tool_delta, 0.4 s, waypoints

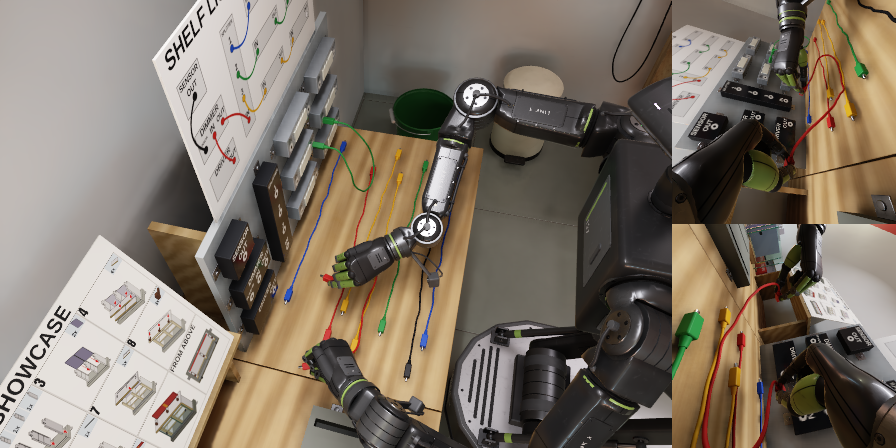R -50 993 590, -74 65 15, -52 -43 -74, 0, tips 11 37 124, 16 58 125, 7 45 62, -10 43 56, -22 42 51. L -89 957 384, -63 74 21, 6 32 -95, 0, tips 17 -37 124, 17 -58 126, 7 -45 62, -10 -43 56, -22 -42 51. Base. Camera 1066, -4 80 60, 100 5 0

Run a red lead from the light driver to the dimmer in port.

R502557534475512487500t508533484i507469484m500500500r500500499l500500500 L471502507524505517500t501477490i504524489m500500500r500500500l500500500 B500500500
